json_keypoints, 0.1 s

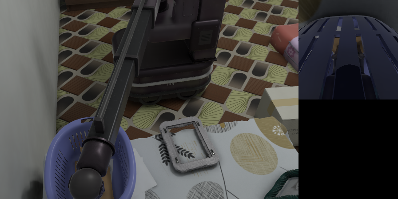R 437 955 21, 1 -41 -91, 100 1 0, 30. Camera 366 1378 773, -15 -70 -70, -98 21 0
{"arm": {"points": [436.1, 1004.1, 130.1, 412.0, 955.1, 20.4, 461.8, 955.4, 20.7]}}

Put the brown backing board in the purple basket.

{"arm": {"points": [436.1, 1004.3, 130.1, 401.9, 955.0, 20.4, 471.9, 955.4, 20.7]}}
